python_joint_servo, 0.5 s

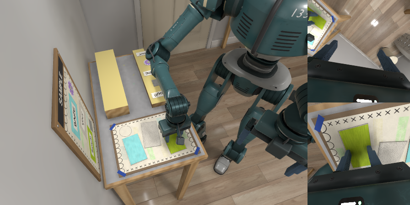R joints 44 22 -60 92 -132 98 -6, 440 -86 18, 0 1 -100, 88 -47 0, 44. L joints 104 45 -95 106 -79 92 -119, 439 180 268, 0 0 -100, 0 100 0, 110. Torso joints 428. Base. Camera 752 110 728, -44 -42 -80, -67 74 -2
right.servo_j([0.760, 0.375, -1.048, 1.609, -2.311, 1.703, -0.108])
right.gripper.move(0.044)
left.servo_j([1.815, 0.778, -1.649, 1.847, -1.379, 1.613, -2.074])
left.gripper.move(0.110)
torso.move(0.428)
base.move(0.000, 0.000, 0.000)

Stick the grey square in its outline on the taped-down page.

right.servo_j([0.798, 0.487, -1.044, 1.776, -2.211, 1.767, -0.264])
right.gripper.move(0.057)
left.servo_j([1.816, 0.777, -1.649, 1.847, -1.377, 1.615, -2.073])
